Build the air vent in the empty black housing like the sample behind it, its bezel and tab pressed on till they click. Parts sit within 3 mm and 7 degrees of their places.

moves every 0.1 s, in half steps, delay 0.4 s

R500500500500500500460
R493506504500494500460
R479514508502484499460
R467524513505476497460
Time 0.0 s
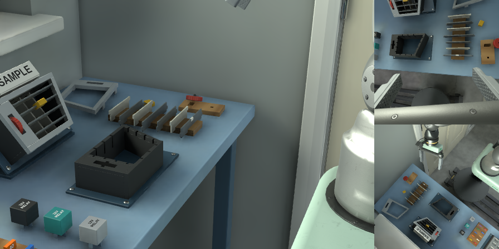C524 R521557507448585490521525595110e562464434

R457528516507468498460
R454532520506464500483
R452534519506464500500
R452532519506466500500
R452530519506466500500
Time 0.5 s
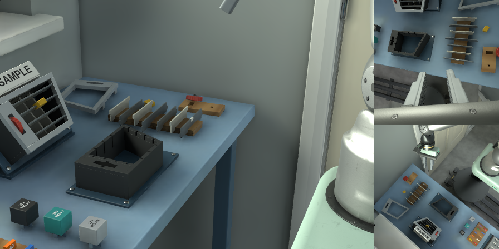C524 R515561510452586483505521598015e558467442

R452532519506464500500
R455532518506464500500
R453532517506466502500
R452532519508466502500
R454532520508464502500
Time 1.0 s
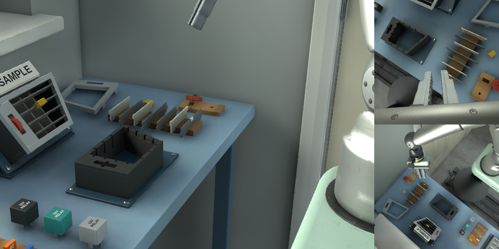C524 R503570515459587474474516595013e552473454

R452532519505464504500
R452534519505466504500
R452534519507466504500
R453532517507464504500
R452532519505464504500
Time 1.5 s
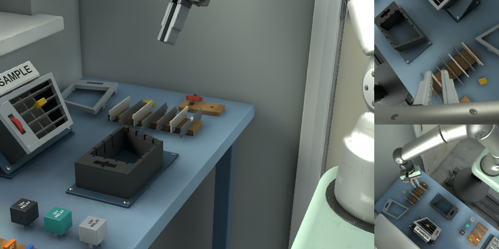C524 R490579520468589466443510581013e543482467

R454532520505466504500
R452532519505466506500
R457528516503470505500
R467524513503476503500
R479514506503484503500
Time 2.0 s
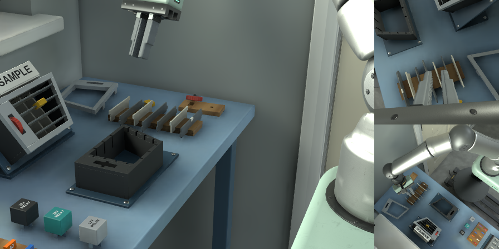C524 R475589526478590461416504555013e531498479

hold
hold
R500500500500500500500
hold
hold
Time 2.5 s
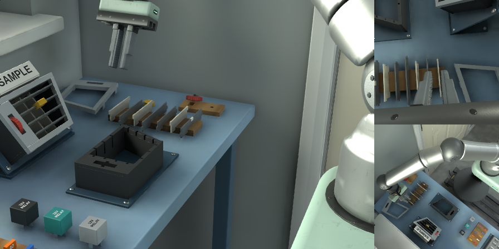C524 R468594529483590459407500537013e526508484

R500508500
R500520500
R498538499
R497556497
R497566497500498500500
R499564498
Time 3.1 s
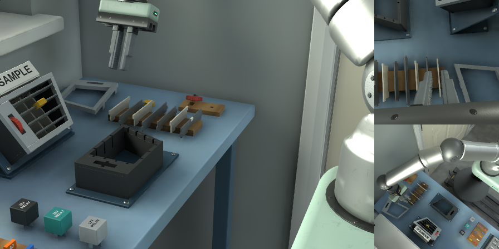C524 R467596529484590459407500537013e525509484

R498550499
R498534499
R500520500
R500510500
hold
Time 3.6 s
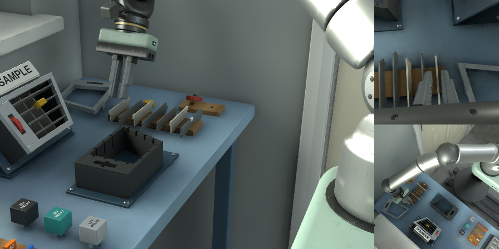C524 R467612528484590459407500537013e523517487

hold
R500500500500500500487
hold
hold
hold
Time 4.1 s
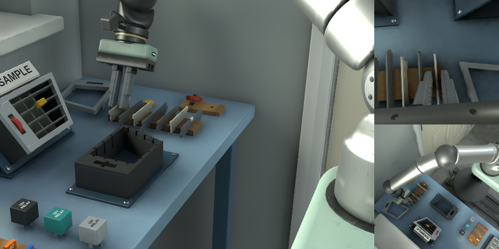C524 R467615528484590459407500537013e522518488

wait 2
R500480500
R501460498500502500500e512476493
R502438486500508500500
R502430473500516500500
R503446455500526500500
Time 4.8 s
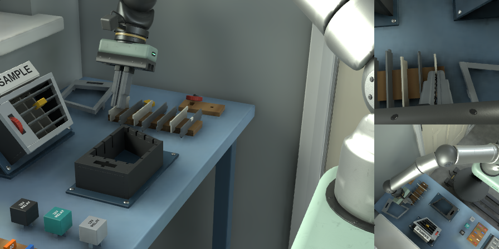C524 R467614528484590459407500537002e522518488

R505474443499534498500
R506492437499536498500
R506498437500536500500
R506498437500536500500
R504498437498536499500
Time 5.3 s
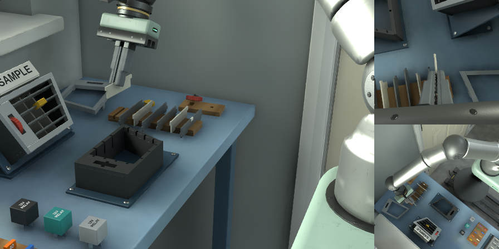C524 R467599519477590463416500554002e528500479

R504500437498538499500
R504500437500536500500
R504500437500536500500
R504500437500536500500
R504500437498536499500
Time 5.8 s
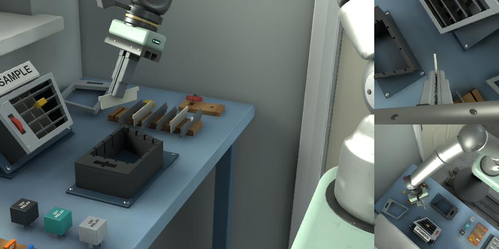C524 R469599503466590472437501578002e532488468

R504500437498536499500
R504500437500536500500
R504500437500536500500
R504502437498536499500
R505506441498534499500
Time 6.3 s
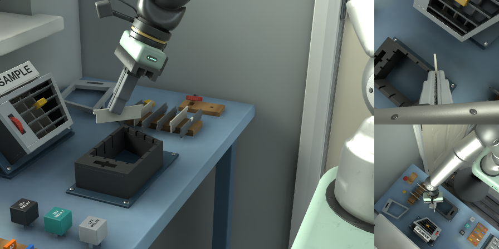C524 R470599485459590485468502595002e536478455

R503514455500526500500
R502520471500516500500e508504521
R502514486498508499500e508506523
Re503502509
R500500500500500500500
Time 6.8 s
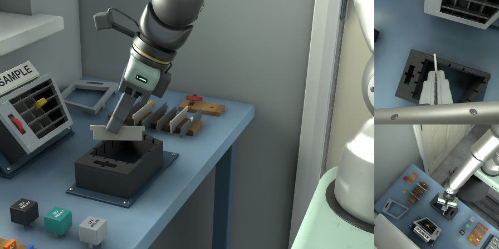C524 R471601467456590500504502600002e539472444

hold
hold
R498502499
R496502499502500501500
R496506499500502500500
R500510500496508501500
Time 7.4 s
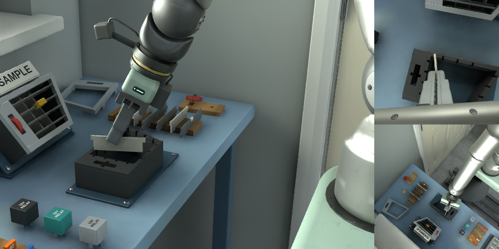C524 R471603465456590501508502600002e540472447

R500512500496518501500
R504512501498526499500
R501510502500528500500e545534580
R501508504499530502500
R499510502500524500500
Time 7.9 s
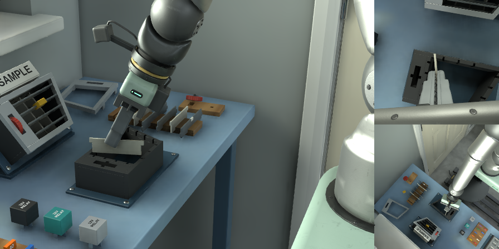C524 R471604465456590502512504599002e543475454

R500510500502514501500
R500508500500506500500
R500506500500502500500
hold
R500502500
